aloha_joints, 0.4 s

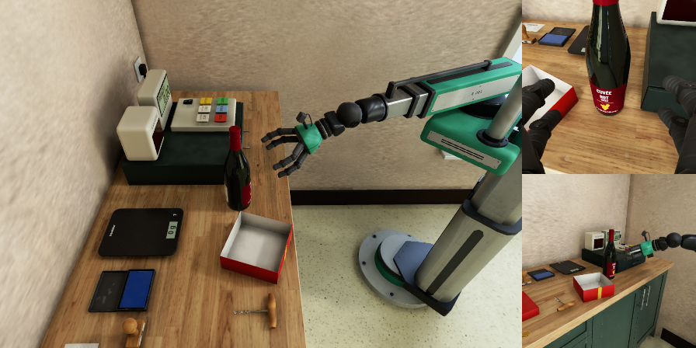R joints -67 29 73 -16 -27 108, 395 723 179, 47 77 -44, 85 -52 0, 108, tips 18 -62 147, 18 62 147, -18 62 147, -18 -62 147. Torso joints 867. Camera -72 1272 811, 49 -52 -70, -72 -69 1
[-1.163, 0.029, 0.073, -0.272, -0.472, 1.877, 0.86, 0.018, -0.062, 0.147, 0.018, 0.062, 0.147, -0.018, 0.062, 0.147, -0.018, -0.062, 0.147, 0.867]

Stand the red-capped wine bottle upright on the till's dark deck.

[-1.163, 0.028, 0.073, -0.276, -0.465, 1.881, 0.86, 0.018, -0.062, 0.147, 0.018, 0.063, 0.146, -0.018, 0.062, 0.147, -0.018, -0.063, 0.147, 0.819]
